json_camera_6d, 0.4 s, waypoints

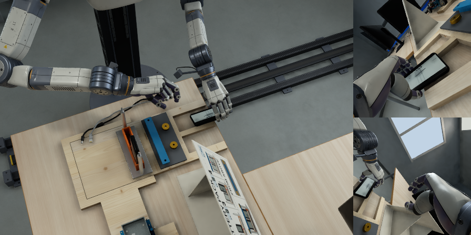R -24 -51 1276, 56 61 55, 82 -52 -26, 32, tips 15 24 124, 24 70 125, 6 70 125, -10 41 66, -21 39 59. L 149 -19 1525, 22 71 67, -30 -61 74, 60, tips 16 -7 125, 21 -82 125, 3 -82 125, -13 -81 121, -28 -79 109. Camera 1340, 2 -49 -87
{"right": {"position": [-0.024, -0.051, 1.276], "rotation": [-0.127, -0.597, 0.792, 0.816, -0.516, -0.259], "gripper": 0.032, "thumb": [0.015, 0.024, 0.124], "index": [0.024, 0.070, 0.125], "middle": [0.006, 0.070, 0.125], "ring": [-0.010, 0.041, 0.066], "little": [-0.021, 0.039, 0.059]}, "left": {"position": [0.149, -0.019, 1.525], "rotation": [-0.927, 0.367, -0.076, -0.301, -0.605, 0.737], "gripper": 0.060, "thumb": [0.016, -0.007, 0.125], "index": [0.021, -0.082, 0.125], "middle": [0.003, -0.082, 0.125], "ring": [-0.013, -0.081, 0.121], "little": [-0.028, -0.079, 0.109]}}

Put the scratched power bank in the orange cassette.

{"right": {"position": [-0.019, -0.051, 1.282], "rotation": [-0.135, -0.609, 0.782, 0.820, -0.511, -0.257], "gripper": 0.032, "thumb": [0.015, 0.023, 0.125], "index": [0.024, 0.070, 0.125], "middle": [0.006, 0.070, 0.125], "ring": [-0.010, 0.041, 0.065], "little": [-0.021, 0.039, 0.058]}, "left": {"position": [0.134, -0.033, 1.487], "rotation": [-0.938, 0.311, -0.155, -0.323, -0.615, 0.719], "gripper": 0.045, "thumb": [0.016, -0.036, 0.121], "index": [0.020, -0.065, 0.123], "middle": [0.004, -0.074, 0.124], "ring": [-0.012, -0.077, 0.121], "little": [-0.028, -0.079, 0.109]}}
